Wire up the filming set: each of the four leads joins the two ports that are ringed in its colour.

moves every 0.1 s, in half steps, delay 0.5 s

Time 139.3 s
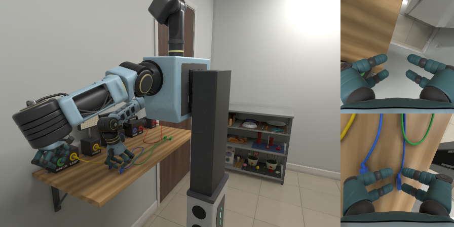C513 R441613463526596509594477476014t519485609i519515609m481515609r481484609e468539519 L388591422500600499484500401034t519525609i519475610m481475610r481525610e427530357

hold
hold
hold
R502500500500498500500
R502504500502496500500
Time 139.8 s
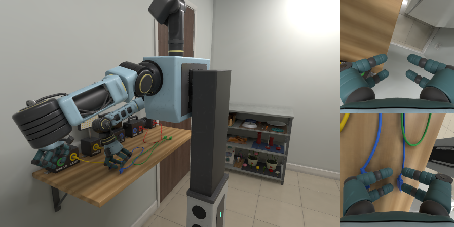C513 R441613464536593503591466476014t519485609i519515609m481515609r481484609e469540519 L388591422500600499484500401034t519525609i519475610m481475610r481525610e427529357

R502508500
R502512500
R504510500
R506506500
R508506500
R510504498m500500502
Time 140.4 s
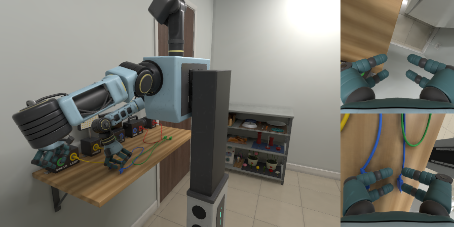C513 R441614464536593504591466477014t519485609i519515609m481515609r481484609e469540518 L388591422500600499484500401034t519525609i519475610m481475610r481525610e427529357

R514504498500500498500
R516504498500500496500m500501503
Rm500501504
hold
Rm500501504
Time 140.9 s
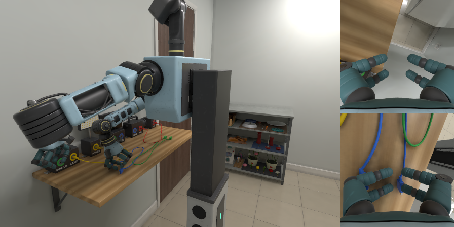C513 R441615464536593504591466477014t519485609i519515609m481515607r481484609e469541517 L388591422500600499484499401034t519525609i519475610m481475610r481525610e427530357

R502504502
hold
Rm500497500
Rm500497499
Rm500496499
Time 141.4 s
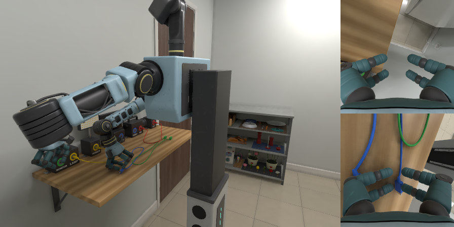C513 R443615463538593504591464478014t519485609i519515609m481517610r481484609e469541518 L388591422500600500484500401034t519525609i519475610m481475610r481525610e427530357

R504504502m500496498
R508504500500502498500m500495498
R512506500m500495498
R514508500502500502500
R512510500504498514500m500496498
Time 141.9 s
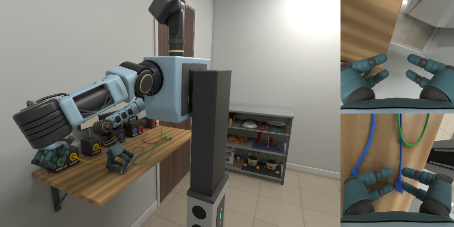C513 R443615463538593504591464478014t519485609i519515609m481518611r481484609e469541517 L388591422500600500484500401034t519525609i519475610m481475610r481525610e427530357

R512510500506498526500r500501500
R510510500508496536500
R508512502509496540500m500498500
R506512502509496544500
R504512502509496544500m500498501
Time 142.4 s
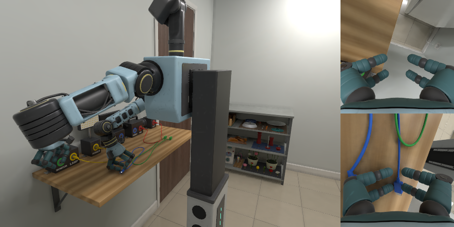C513 R445616463538593504591464478014t519485609i519515609m481515609r481484609e470542518 L388591422500600500484500401034t519525609i519475610m481475610r481525610e427530357

R504510502508496532500m500498501
R504506502504498518500
hold
hold
hold
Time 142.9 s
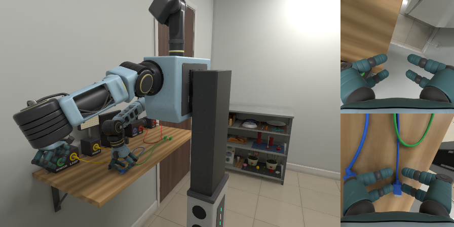C513 R446617463514599510597489479014t519485609i519515609m481515608r481485608e470540524 L388591422500600500484500401034t519525609i519475610m481475610r481525610e427530357

R502504502r500502500
Rt500501500i500499500r500501500
Rt500504498i500494497m500494497r500506497
Rt500508494i500487491m500487491r500513491
Rt500512490i500482485m500481484r500519484
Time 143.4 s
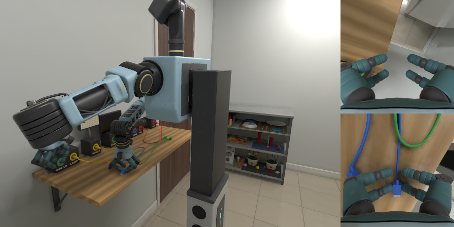C513 R446618463503599512598500480014t519485609i519515609m481515609r481484609e470540524 L388591422500600500484500401034t519525609i519475610m481475610r481525610e427530357

Rt500509493i500486488r500518485
Rt500503498i500495497m500484488r500516489
Rt500495505i500509508m500498502r500503502
Rt500494505r500504502
Ri500509506m500497502
Rr500505500
Ri500502501m500495500r500506500
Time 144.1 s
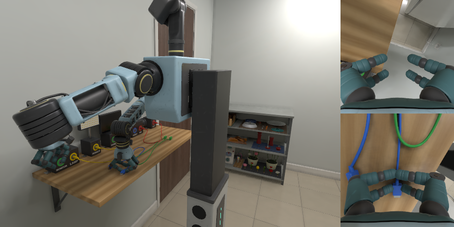C513 R446618463503599512598500480000t519493604i519503601m481514608r481485608e470540524 L388591422500600500484500401034t519525609i519475610m481475610r481525610e427530357

Rm500494499
Rt500501500i500499500r500507499
R504504502m500493498
R504496502r500508498
R502486502m500492497r500508497
